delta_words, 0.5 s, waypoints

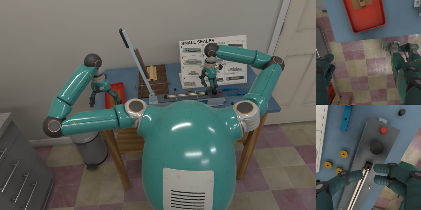R 226 723 941, -1 100 -1, 45 0 -89, 18, tips 0 -18 129, 12 17 131, -12 17 131. L -307 652 774, 0 100 0, 99 0 -11, 126, tips 0 75 145, 12 -74 147, -12 -74 147. Base. Camera 826, -5 66 75, 100 8 0

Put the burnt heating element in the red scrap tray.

R right 2 down 35 away 1 tipaway 0 open 1t500500500i500500500m500500500 L right 0 B500500500
